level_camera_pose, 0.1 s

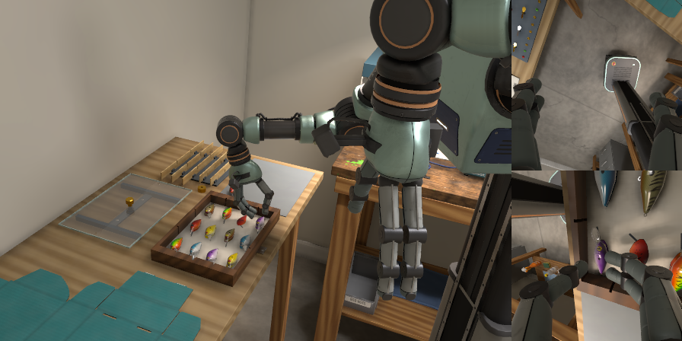R 54 714 1135, 37 92 -13, -87 39 29, 20, tips 0 -19 146, 12 18 147, -12 19 147. L 149 303 439, 0 100 0, -9 0 100, 126, tips 0 75 145, 12 -74 147, -12 -74 147. Base. Camera 763, 3 46 89, 100 -7 0
R513679534537592487413539529020t500500500i500500500m500500500 L537576360500600500491500600126t500500500i500500500m500500500 B500500500

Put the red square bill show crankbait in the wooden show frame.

R513675534526596492409527530020i500499500m500499500 L538576360
